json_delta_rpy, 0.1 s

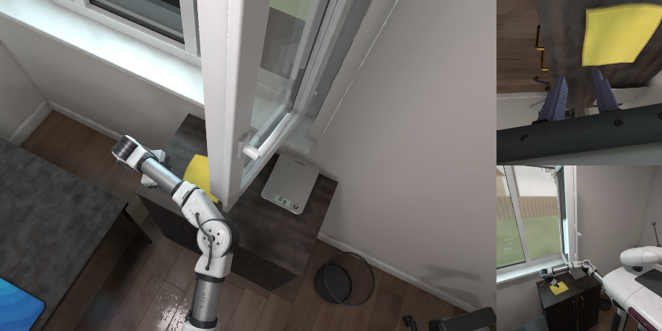R 708 326 933, 15 -45 -88, 95 32 0, 34. Camera 404 -5 1987, 41 12 -91, 43 -90 8

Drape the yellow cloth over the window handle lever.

{"arm": {"position": {"x": 10.2, "y": 8.6, "z": -15.7}, "rotation": {"roll": -0.7, "pitch": -0.2, "yaw": -2.5}}}
